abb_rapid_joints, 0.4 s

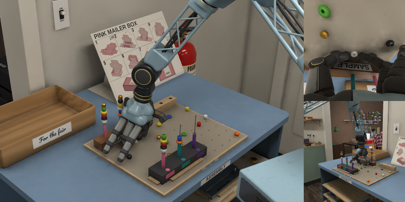R joints 4 55 26 99 -37 26 -75, 743 213 17, 10 12 -99, -48 88 6, 23, tips 0 -25 157, 30 125 157, 0 22 160, -30 125 157. Torso joints 617. Camera -453 796 919, 77 -42 -49, -47 -88 1
MoveAbsJ [3.6,55.2,25.9,99.2,-37.0,26.0,-74.7], vmax, fine, tool0;
g_MoveTo 22.8;
Set_thumb [0.0,-24.5,157.2];
Set_index [30.3,124.7,156.8];
Set_middle [0.0,21.6,159.7];
Set_ring [-30.3,124.6,157.1];
Set_torso [616.6];

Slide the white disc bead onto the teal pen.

MoveAbsJ [3.6,55.3,25.9,99.2,-37.0,25.9,-74.7], vmax, fine, tool0;
g_MoveTo 12.3;
Set_thumb [0.0,-20.2,157.4];
Set_index [30.3,124.8,156.7];
Set_middle [0.0,14.1,159.8];
Set_ring [-30.3,124.1,158.2];
